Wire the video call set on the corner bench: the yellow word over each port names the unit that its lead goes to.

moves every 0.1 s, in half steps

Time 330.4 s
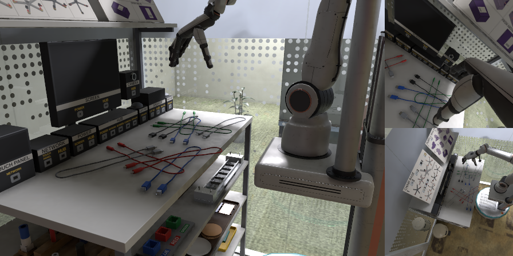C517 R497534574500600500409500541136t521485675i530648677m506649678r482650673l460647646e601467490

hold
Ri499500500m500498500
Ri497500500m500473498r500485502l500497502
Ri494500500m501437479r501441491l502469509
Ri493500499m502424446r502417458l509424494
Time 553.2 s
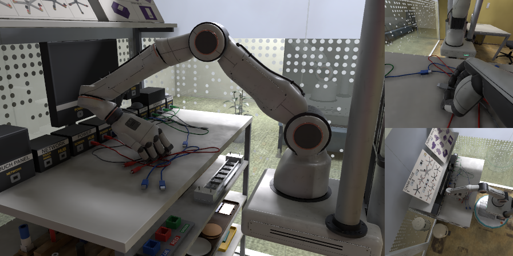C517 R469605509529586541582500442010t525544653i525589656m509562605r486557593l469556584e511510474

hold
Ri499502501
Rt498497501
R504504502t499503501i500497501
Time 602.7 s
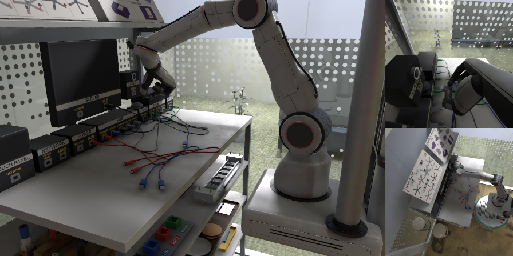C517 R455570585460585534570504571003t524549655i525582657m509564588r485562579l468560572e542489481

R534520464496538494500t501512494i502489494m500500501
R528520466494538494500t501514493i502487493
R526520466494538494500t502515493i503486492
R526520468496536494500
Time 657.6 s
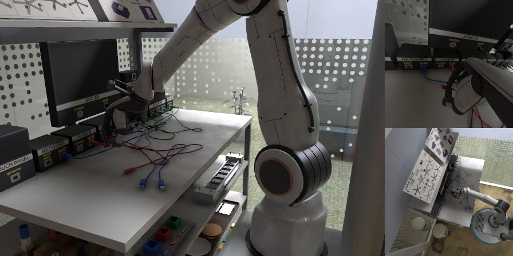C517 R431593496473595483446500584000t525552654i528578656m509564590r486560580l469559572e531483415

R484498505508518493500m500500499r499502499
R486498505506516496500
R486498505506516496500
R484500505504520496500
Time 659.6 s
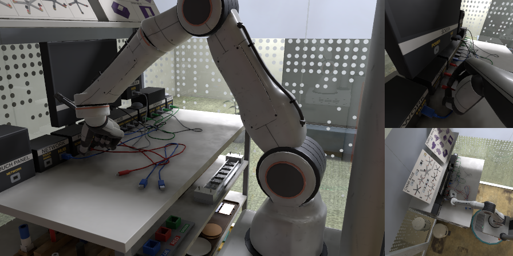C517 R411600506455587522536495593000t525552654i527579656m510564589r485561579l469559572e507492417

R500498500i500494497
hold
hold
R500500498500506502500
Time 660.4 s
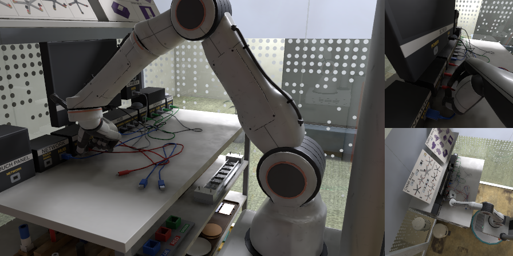C517 R409601507455585527545495589000t525552654i526579657m510564589r485561579l469559572e504494418

R492498505t501506498i501494497
R494500502
hold
R498498500t502508497i501492496
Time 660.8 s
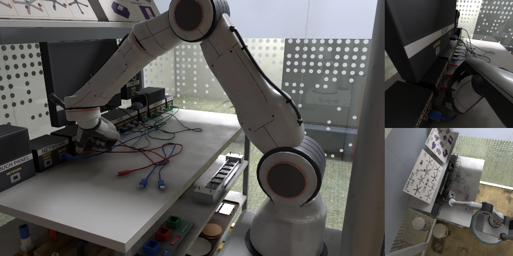C517 R408601507455585527545495589000t525552654i526579657m510564589r485561579l469559572e503495418

Rt502509496i502491495
Rt502511495i502489494
R498498500500502500500t504518491i504483490m500500501r500500501l500500501
R494496500500506500500t505527485i506475483
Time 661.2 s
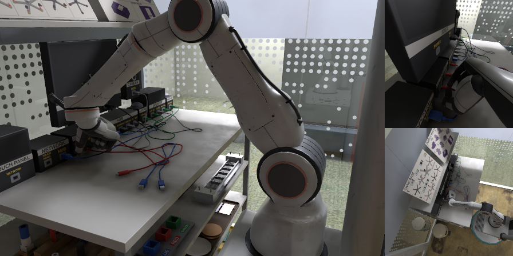C517 R408601507456585527545495589000t525552654i526578656m510564589r485561579l469559572e503495418

R492498501502510504500i506475483
R492502501505510512500t505528484i506474483r500501499l501500500
R492498503505508508500
R490494505498504496500m500500499
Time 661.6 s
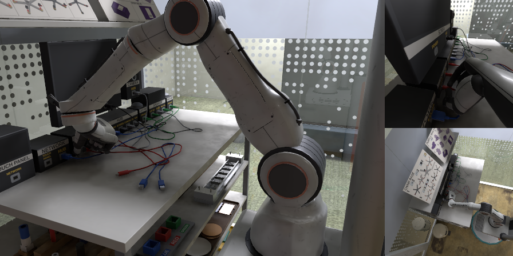C517 R407601507455583532552495585000t524553654i526579656m510564590r486561580l469560573e501496418

R488490507495502486500
R490490507493500482500
R492494505495500492500
R494498502502500506500
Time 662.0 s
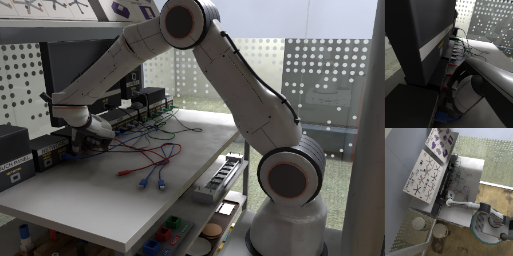C517 R406601508461587529552495585000t523553654i526578656m510564589r486561580l469560572e498498419

R494500502505498510500
R492498503
hold
hold
R496498500t505520490i504481489
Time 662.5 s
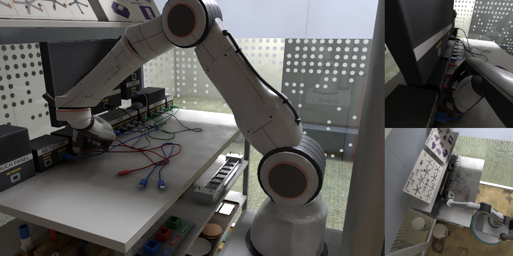C517 R406601508458585530551495586000t523553654i526579656m510564589r486561580l469560572e499498419

R502500500t501506497i501494497
Rt500499500i500501500
R504498498t500498500
R510484495t500498500i500502500
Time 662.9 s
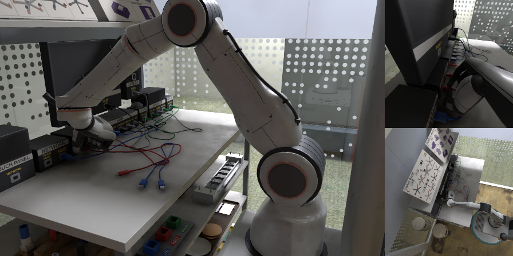C517 R406600508458585530551495586000t523551654i526580657m510564589r486561580l469560572e500497418

R520468493t500498500i500502500
R527466490495494492500t500494500i499507500m500499503r500499502l500499502
R531476488491486485500t501495500m500499508r500497505l501497504
R525486490488482477500m499499508r500495506l501497508
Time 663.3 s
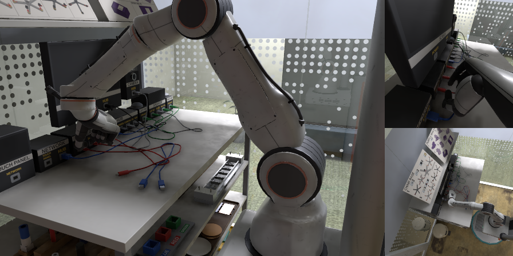C517 R411595505461589526547495588007t523546654i525586657m510563592r486560582l469558575e506493416

R520490493486480473500m499500509r500498508l500499505
R516492493486478473500m500500508l500499503
R518492493488476473500m500500503r500501505l501500502
R519490491492474474500m500500503r500500503l501500502
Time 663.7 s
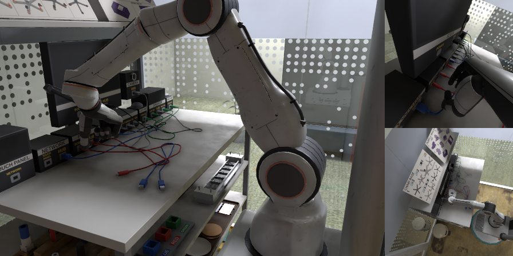C517 R415594503475596513533496594009t524545654i525588657m509562602r486557590l469556580e508492417

R517492491492472474500m500500503r500500503l501500502
R517494489494472476500l500500502
R519496489496470478500r500500502l500500502
R521496485497468482500
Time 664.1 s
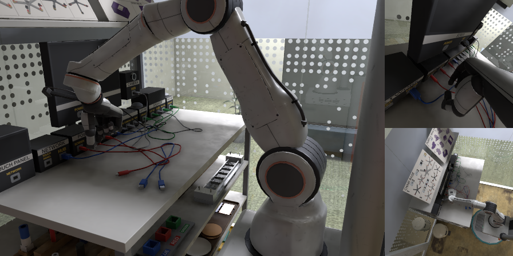C517 R420593500491600505512496599008t524545654i525588657m509562605r486557593l469556583e510491417

R523494484497466486500l501499501
R525496482500464494500l501499501
R525496482498462502500
R527496482495464510500
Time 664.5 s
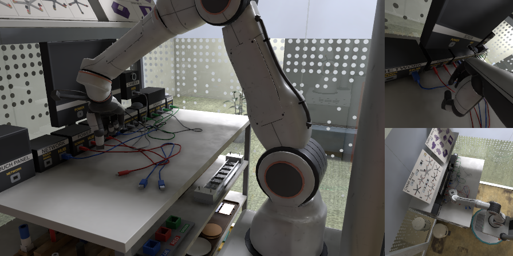C517 R425593496498600502481498598008t524545654i525588657m509562605r486557594l470555584e518487414

R527498484493466517500
R525498484491470519500
R523498484491476519500
R519496487491480517500
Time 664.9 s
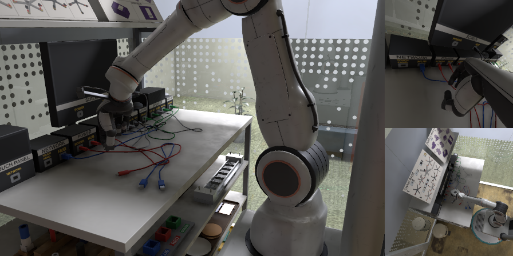C517 R429593492487599496459499591008t524545654i525588657m509562605r486557594l470555584e528483411

R517496491491486515500
R514498493493490513500
R512498493493490511500
R512500493493490511500
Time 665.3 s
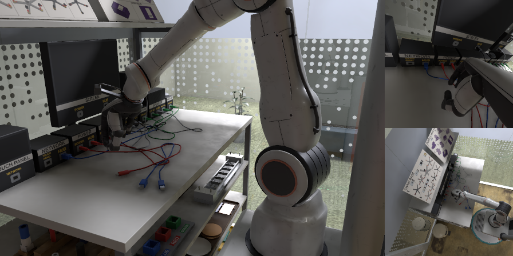C517 R432593490479597489450499587008t524545654i525588657m509562605r486557594l470555584e532482410

R514500493493490511500
R515500489491490511500
R515496491491488513500
R515498489491488513500
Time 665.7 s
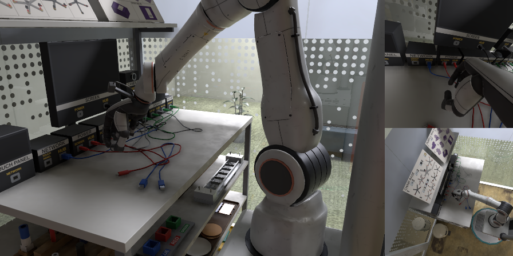C517 R434592488472594482444500583008t524545654i525588657m509562605r486557594l470555584e535481410

R517498487491488513500
R527500480487486513500
R536500473483482517500
R552504462483482519500
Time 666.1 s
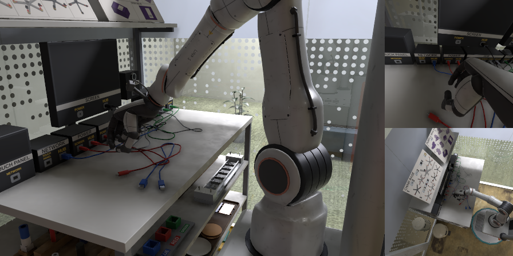C517 R438592484467590472436500577008t524545654i525588657m509562605r486557594l470555584e537481410

R567512447487486515500
R566518445491490509500
R553522456
R530518474
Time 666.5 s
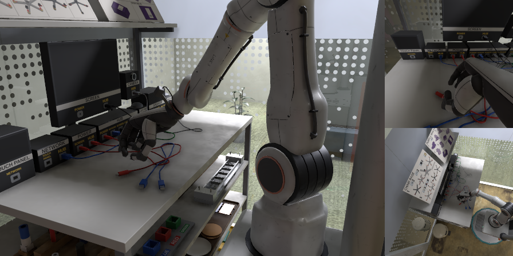C517 R450594474461584463430499571008t524545654i525588657m509562605r486557594l470555584e542480406

hold
hold
hold
R489510487
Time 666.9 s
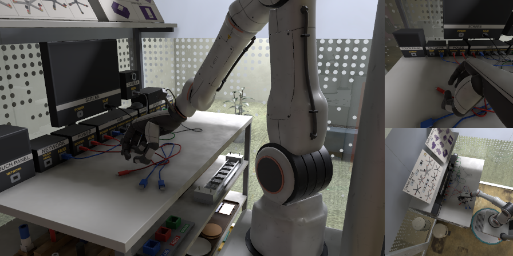C517 R453596472461584462430500571008t524545654i525588657m509562605r486557594l470555584e543480406

R478520475
R478532475
R485536483
R493534490
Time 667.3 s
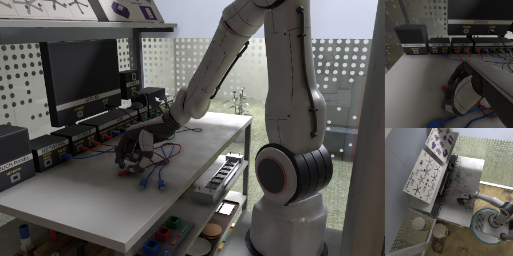C517 R448603467462584462429500571008t524545654i525588657m509562605r486557594l470555584e540480409

R500526496
R502512500
Rt500500501
Ri499501501
hold
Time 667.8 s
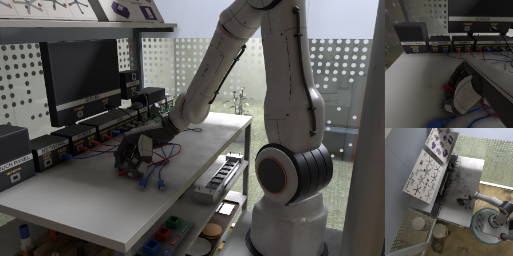C517 R448605467461584462429500571008t525545654i525587656m509562605r486557594l470555584e539481410

Rt500502501i500498501
R502510498t499504501i500496501
hold
Rt499504500i500496500
Ri500496500
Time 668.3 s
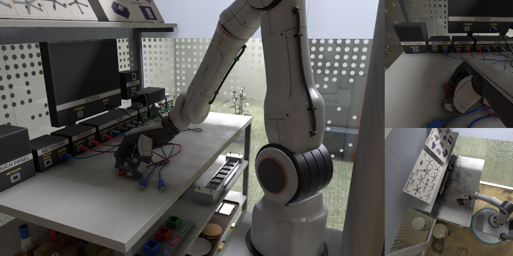C517 R448605467461584462430500571003t526548654i526584656m509562605r486557594l470555584e539481410

Rt498503500
Rt498503501i500496501
Ri500501501
Rt499503498i501497498m500500499r500500498l500500499
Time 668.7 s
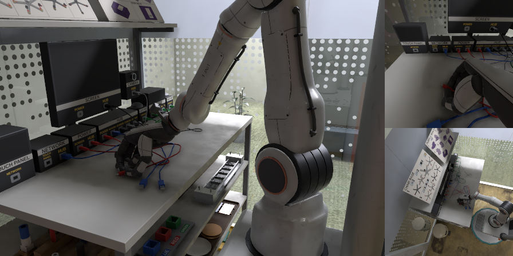C517 R448605467461584462430499571000t526550655i526581656m509562605r486557594l470555584e539481410

R502510498t500508495i502492495m500500496r500500496l501501496
R502506498t500513493i502487493m500500495r500500496
R502490500t500511495i502489495m500500495r500500496l501501496
R502468500t500511496i502489495m500500496r500500496l501501496
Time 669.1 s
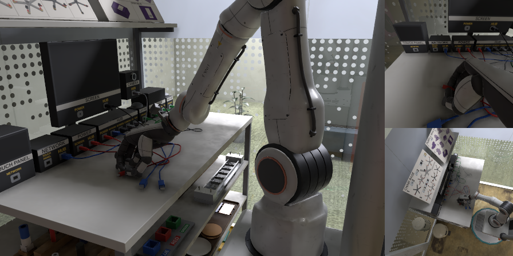C517 R448605467462584462430500571000t525552653i526579655m509562600r486557590l470556580e539481410

R498438502500502500500t501510497i502490496m500500496r500500496
R495420508502506498500t501508497i501492496m500500496r500501496l500501497
R480424533506512494500t501510496i501490495m500500496r500501496l500501497
R464436557509518489500t502511495i502489494m500500496r499501496l500501497
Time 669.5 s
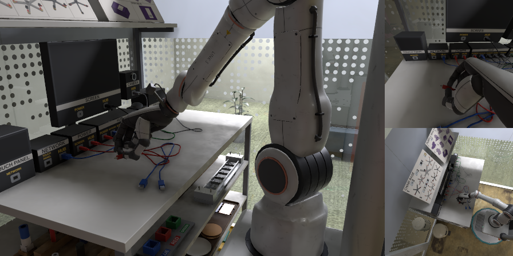C517 R446590470461585465433500575000t525553653i526579655m509562595r486558585l470558576e544479401

R462458559511520487500t502512495i502488494m500500496r499501496l500501497
R467472548511522487500t502513494i502487493m500501496
R473480540509522487500r500502498l500501498
R474482536509520489500
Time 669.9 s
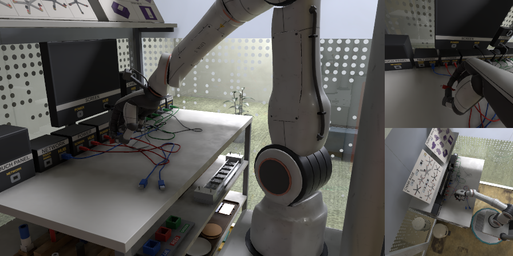C517 R439584482466591477446501584000t525553654i526579656m509563590r486559581l469559573e543479402

R478486530507518491500
R482488527507518491500t502514494m500501499r499502499
R482488527505520492500
R480488527506522494500
